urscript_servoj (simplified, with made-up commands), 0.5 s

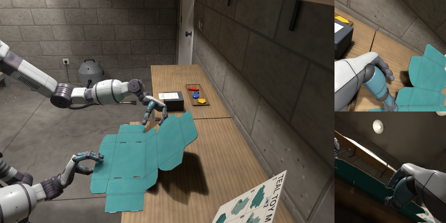R joints 26 37 -52 98 -113 -71 130, 620 -167 862, 100 -2 -1, 1 1 100, 35, tips 21 31 153, 30 86 154, 6 86 154. L joints 55 15 -15 73 62 -59 37, 884 73 899, -4 -88 -47, -97 -9 24, 65, tips 11 12 151, 30 -65 154, 6 -80 154. Torso joints 501. Base. Camera 835 -929 1568, 8 85 -51, 100 -9 1
right: servoj([0.4457, 0.6514, -0.9134, 1.7104, -1.9640, -1.2421, 2.2747])
right: rq_move(181)
right: set_thumb([0.021, 0.031, 0.153])
right: set_index([0.030, 0.086, 0.154])
right: set_middle([0.006, 0.086, 0.154])
left: servoj([0.9528, 0.2686, -0.2701, 1.2680, 1.0769, -1.0232, 0.6398])
left: rq_move(117)
left: set_thumb([0.011, 0.012, 0.151])
left: set_index([0.030, -0.065, 0.154])
left: set_middle([0.006, -0.080, 0.154])
set_torso([0.501])
set_base([0.000, 0.000, 0.0000])

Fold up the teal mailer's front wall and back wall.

right: servoj([0.4404, 0.6556, -0.9137, 1.7143, -1.9659, -1.2464, 2.2754])
right: rq_move(221)
right: set_thumb([0.022, 0.041, 0.153])
right: set_index([0.029, 0.077, 0.154])
right: set_middle([0.006, 0.076, 0.154])
left: servoj([1.0406, 0.2122, -0.2544, 1.0630, 1.2905, -1.1361, 0.4316])
left: set_index([0.030, -0.066, 0.153])
